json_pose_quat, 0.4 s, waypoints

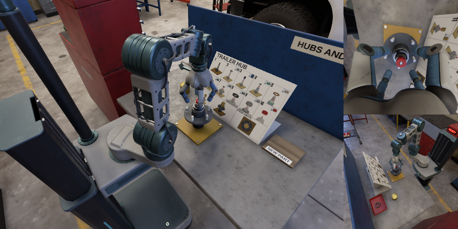R 426 -36 184, 0 0 -100, 82 -57 0, 79, tips 0 -49 157, 49 0 157, 0 49 158, -49 0 158. Base. Camera -17 -520 742, 37 61 -70, 81 -58 -8
{"arm": {"position": [0.426, -0.036, 0.184], "rotation": [0.001, -0.887, -0.462, -0.001], "gripper": 0.079, "thumb": [0.000, -0.049, 0.157], "index": [0.049, 0.000, 0.157], "middle": [0.000, 0.049, 0.158], "ring": [-0.049, 0.000, 0.158]}, "base": [0.000, 0.000, 0.000]}

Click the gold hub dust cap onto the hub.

{"arm": {"position": [0.433, -0.021, 0.214], "rotation": [0.001, -0.864, -0.504, -0.002], "index": [0.050, 0.000, 0.157], "middle": [0.000, 0.049, 0.157], "ring": [-0.050, 0.000, 0.157]}}
